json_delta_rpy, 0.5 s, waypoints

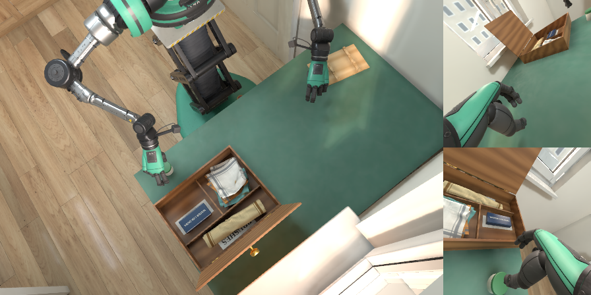R 440 -424 927, 1 -1 -100, 85 -53 1, 67, tips 15 6 125, 24 88 126, 6 88 126, -10 40 66, -21 39 60. L 526 196 904, 19 -17 -97, -69 68 -26, 30, tips 15 -24 125, 24 -69 125, 6 -69 125, -10 -40 66, -21 -39 60. Base. Camera 960 -348 2203, -34 11 -93, 58 81 -12

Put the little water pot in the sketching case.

{"right": {"position": {"x": -45.6, "y": 3.6, "z": -38.6}, "rotation": {"roll": 0.2, "pitch": -0.1, "yaw": -7.5}, "thumb": {"thumb_x": 0.1, "thumb_y": 0.3, "thumb_z": 0.0}, "index": {"index_x": 0.0, "index_y": -0.3, "index_z": 0.0}, "middle": {"middle_x": 0.0, "middle_y": 0.2, "middle_z": 0.1}, "ring": {"ring_x": 0.0, "ring_y": 0.0, "ring_z": 0.1}, "little": {"little_x": 0.6, "little_y": 0.1, "little_z": -0.6}}, "left": {"position": {"x": 0.2, "y": 0.2, "z": 0.1}, "thumb": {"thumb_x": 0.2, "thumb_y": 0.1, "thumb_z": 0.0}, "index": {"index_x": 0.0, "index_y": -0.1, "index_z": 0.0}, "middle": {"middle_x": 0.0, "middle_y": -0.1, "middle_z": 0.0}, "ring": {"ring_x": 0.0, "ring_y": 0.1, "ring_z": -0.2}, "little": {"little_x": 0.5, "little_y": -0.1, "little_z": -0.6}}}
